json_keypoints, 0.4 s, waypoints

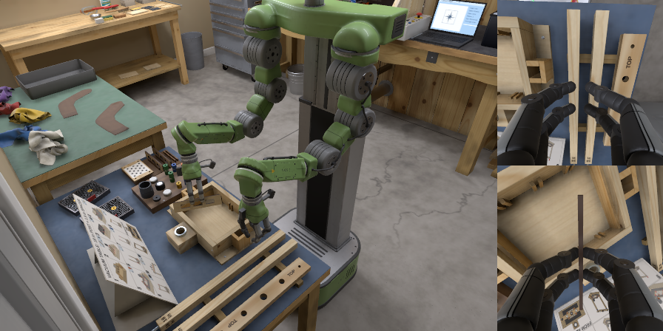R 509 -123 804, 15 27 -95, 45 84 31, 0, tips 18 -7 146, 18 9 146, -18 9 146, -18 -7 146. L 478 167 819, 0 0 -100, 1 100 0, 12, tips 18 14 147, 18 -14 146, -18 -14 146, -18 14 146. Base. Camera 960 762 1663, -50 -63 -60, -75 66 -6
{"right": {"points": [491.0, -156.1, 918.1, 504.7, -131.6, 801.0, 513.7, -114.9, 807.2], "thumb": [18.5, -6.7, 146.1], "index": [18.4, 9.3, 146.0], "middle": [-18.4, 8.6, 146.4], "ring": [-18.4, -7.2, 146.2]}, "left": {"points": [478.5, 166.9, 939.0, 478.6, 183.2, 819.0, 478.4, 150.7, 818.9], "thumb": [18.4, 14.4, 146.8], "index": [18.4, -14.1, 146.5], "middle": [-18.4, -14.1, 146.5], "ring": [-18.4, 14.1, 146.5]}, "base": [0.0, 0.0, 0.000]}

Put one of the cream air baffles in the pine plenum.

{"right": {"points": [446.6, -84.9, 886.2, 457.8, -52.1, 770.9, 463.9, -34.5, 778.2], "thumb": [18.4, 10.1, 137.3], "index": [18.4, -15.4, 133.1], "middle": [-18.4, -17.2, 131.5], "ring": [-18.4, 17.4, 132.5]}, "left": {"points": [478.4, 167.0, 939.0, 478.5, 183.4, 819.0, 478.3, 150.6, 819.0], "index": [18.4, -13.8, 146.5], "middle": [-18.4, -13.8, 146.5], "ring": [-18.4, 13.9, 146.5]}, "base": [0.0, -0.1, 0.000]}
